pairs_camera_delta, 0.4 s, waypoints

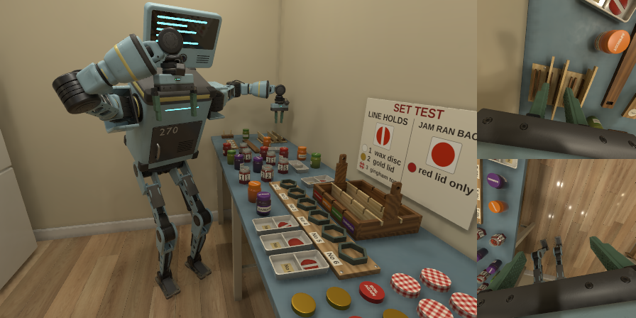R -194 -140 787, 1 95 32, -76 22 -62, 110. L 275 -258 1709, 0 95 32, -98 6 -18, 26. Base. Camera 460, -1 -95 -32

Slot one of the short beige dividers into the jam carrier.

R: position x=+0 y=+0 z=+0 | L: position x=+2 y=-4 z=+67 rotation rx=+0.3 ry=+0.0 rz=-0.1
